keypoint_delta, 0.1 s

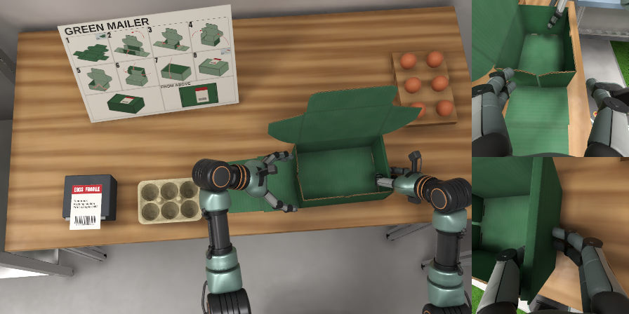R 390 1279 333, -37 83 41, 93 29 24, 5, tips 0 -12 144, 12 10 145, -12 11 146. L 132 1216 300, 79 61 8, 10 1 -100, 114, tips 0 67 145, 12 -64 147, -12 -64 147. Base. Camera 1322, 0 96 29, 100 0 0

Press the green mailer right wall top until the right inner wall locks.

R500501500505501502495498499t500516493i500485493m500486494 L506485496504494506506493494t500497500i500504500m500505500 B500500500
